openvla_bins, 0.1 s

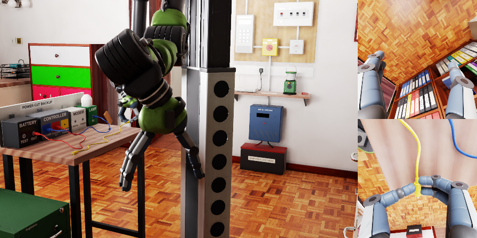R -260 23 2025, -4 98 22, -90 -13 42, 5, tips 0 -11 126, 12 10 130, -12 11 130. L -29 108 734, -1 98 20, 93 -7 37, 126, tips 0 75 145, 12 -74 147, -12 -74 147. Base. Camera 1261, 1 -98 -20

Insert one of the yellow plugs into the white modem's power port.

117 123 126 128 102 121 0 128 128 128 128 128 128 128 128 128 128 128 128 128 128 128 255 128 128 128 128 128 128 128 128 128 128 128 128
